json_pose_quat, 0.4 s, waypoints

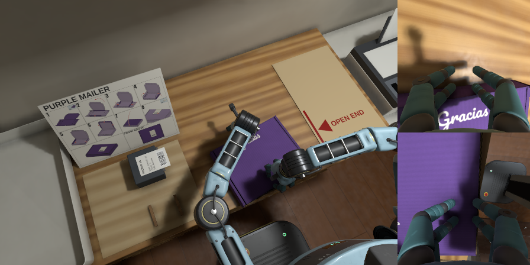R 383 -16 63, 3 0 -100, -99 -10 -3, 29, tips 19 -22 130, 19 23 130, -19 24 130, -19 -18 129. L 619 12 42, 28 -18 -94, 9 -97 21, 30, tips 19 23 131, 19 -23 131, -19 -23 131, -19 23 131. Base. Camera 292 326 1030, 35 -14 -93, -38 -92 0
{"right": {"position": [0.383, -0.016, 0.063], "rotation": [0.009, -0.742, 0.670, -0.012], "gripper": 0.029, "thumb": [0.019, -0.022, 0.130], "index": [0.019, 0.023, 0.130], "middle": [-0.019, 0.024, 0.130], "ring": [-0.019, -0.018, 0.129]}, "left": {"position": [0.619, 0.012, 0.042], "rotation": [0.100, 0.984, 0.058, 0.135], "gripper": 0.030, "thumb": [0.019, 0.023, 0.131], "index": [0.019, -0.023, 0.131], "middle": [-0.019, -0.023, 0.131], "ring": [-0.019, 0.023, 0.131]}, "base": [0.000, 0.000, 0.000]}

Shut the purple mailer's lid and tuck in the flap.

{"right": {"position": [0.389, -0.016, 0.058], "rotation": [0.005, -0.742, 0.670, -0.006], "gripper": 0.011, "thumb": [0.019, -0.016, 0.129], "index": [0.019, 0.011, 0.128], "middle": [-0.019, 0.011, 0.127], "ring": [-0.019, -0.011, 0.127]}, "left": {"position": [0.618, 0.011, 0.042], "rotation": [0.100, 0.984, 0.063, 0.135], "index": [0.019, -0.024, 0.131]}}
